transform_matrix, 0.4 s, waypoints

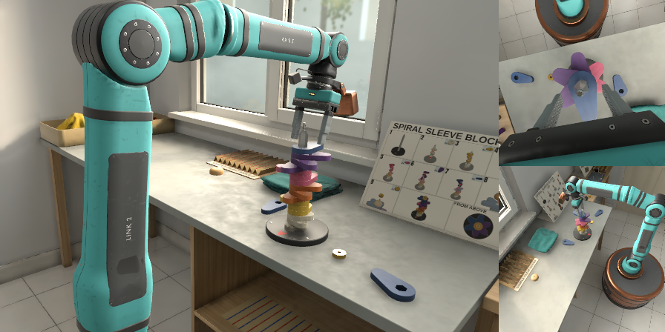R 596 12 262, -24 -1 -97, -4 100 0, 73. Base. Camera -186 -596 467, 66 70 -28, 73 -68 3
matrix: -0.969 -0.041 -0.243 0.596 -0.040 0.999 -0.008 0.012 0.243 0.002 -0.970 0.262; gripper: 0.073
base: 0.000 0.000 0.000

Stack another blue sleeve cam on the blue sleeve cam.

matrix: -0.890 -0.353 -0.290 0.627 -0.337 0.935 -0.107 -0.086 0.309 0.003 -0.951 0.259
